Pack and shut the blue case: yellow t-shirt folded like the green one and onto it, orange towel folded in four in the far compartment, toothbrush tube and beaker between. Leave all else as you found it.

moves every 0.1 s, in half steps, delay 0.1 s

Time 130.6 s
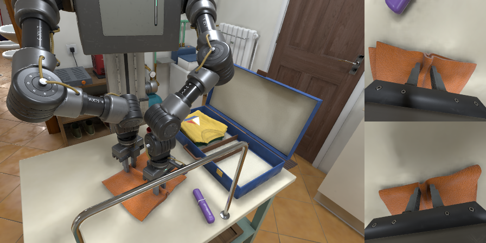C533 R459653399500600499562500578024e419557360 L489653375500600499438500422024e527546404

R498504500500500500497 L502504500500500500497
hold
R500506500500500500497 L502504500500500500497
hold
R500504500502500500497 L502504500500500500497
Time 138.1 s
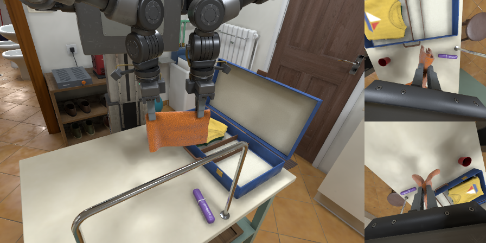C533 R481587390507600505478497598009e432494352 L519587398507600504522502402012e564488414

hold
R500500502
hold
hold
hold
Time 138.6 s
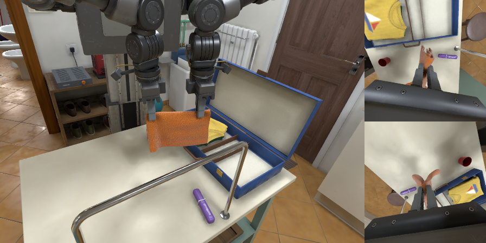C533 R481587390507600505478497598009e432494352 L519587398507600504522502402012e564488414

hold
hold
hold
hold
hold
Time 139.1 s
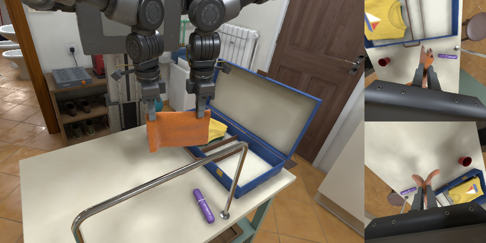C533 R481587390507600505478497598009e432494352 L519587398507600504522502402012e564488414

hold
hold
hold
hold
B500500505
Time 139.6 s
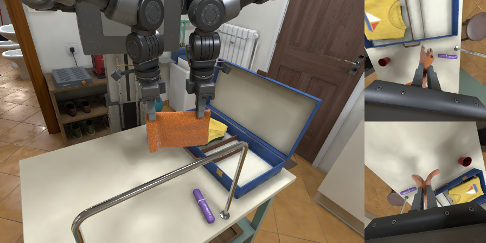C533 R481587390507600505478497598009e432494352 L519587398507600504522502402012e564488414

B500500517
L500500502 B500500535
B500500552
R506500504 L506500506498498502500 B500500564
B500500571
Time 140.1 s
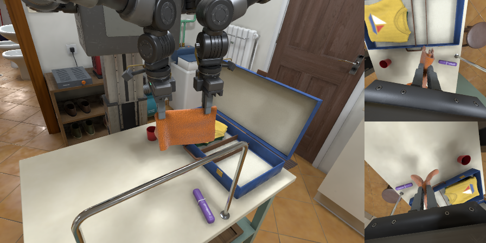C533 R493587395507600506466497594009e449494351 L529587409506600505535502406012e572488430

R502500504 B501500572
L498498500500500500492 B501500568
B501500559
B500500545
L498500498502500498496 B501500528
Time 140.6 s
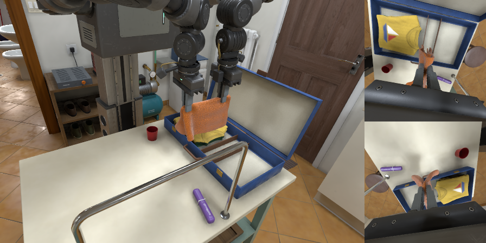C533 R511587408505600507446497584008e478495355 L543587429504600505555502417010e580488460

L498500498
R496500496 L496500496502500500496
R496500494 L498500496500500500500
hold
hold
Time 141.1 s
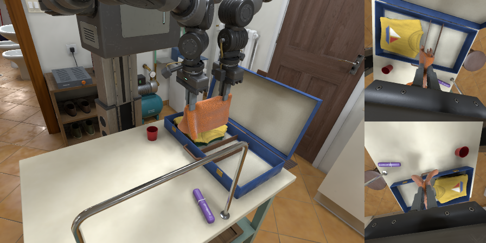C533 R512587408505600507444497583008e480495356 L544587430505600506557502418010e580488462

hold
hold
hold
hold
hold
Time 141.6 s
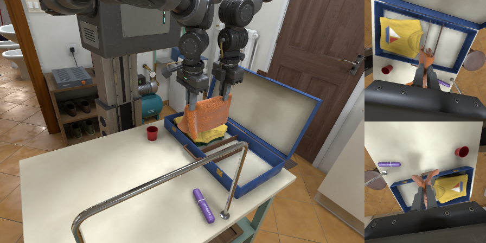C533 R512587409505600507444497583008e480495356 L544587431505600506557502418010e580488462

hold
hold
hold
R500506500e500508500 L500506500e500508500
R500522500e500522500 L500522500e500522500
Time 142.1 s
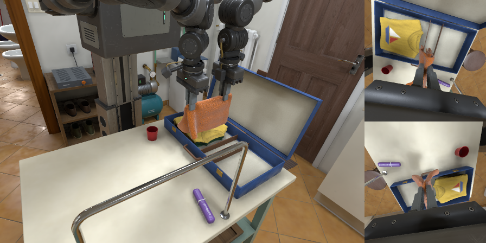C533 R512587409505600507444497583008e480495356 L544587431505600505557502418010e580488462

R498540500e500540500 L500540500e500540500
R500552500e500550500 L500552500e500552498
R500558500e502556500 L500558500e500556498
R500556500e502556500 L500556500e500554498
R498550500e500550500 L500550500e500550500
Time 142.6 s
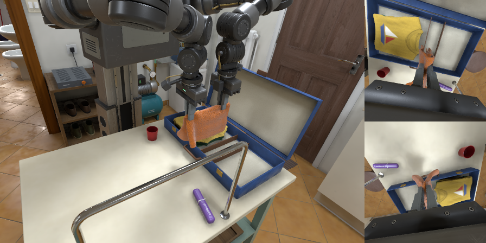C533 R512600409505600507444497583008e480507356 L544600431505600506557502418010e580500461

R500536500e498538500 L500536500e500540502
R498522500e498524500 L500522502e500526504
hold
hold
L498500500
